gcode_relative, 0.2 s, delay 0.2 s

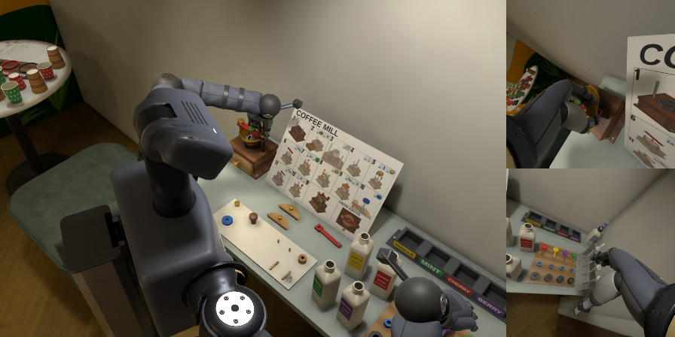R 441 -330 1140, 0 0 -100, 100 0 0, 96, tips 15 -12 123, 21 106 124, 4 106 125, -13 107 122, -28 104 102. L 482 525 968, 0 0 -100, -15 -99 0, 19, tips 17 -30 124, 24 -63 125, 6 -65 125, -10 -40 64, -21 -39 58. Base. Camera -23 -544 1939, 28 66 -70, 91 -41 -1

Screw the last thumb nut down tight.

T2 G91 G1 X-0.3 Y-0.1 Z0.7 A-0.1 B-0.2 C-21.8 S2.6
T2 M100 (thumb) -0.9 1.5 0.8
T2 M100 (index) 0.0 -1.1 0.8
T2 M100 (ring) 0.0 0.1 -1.2
T2 M100 (little) 0.9 -1.1 -1.5
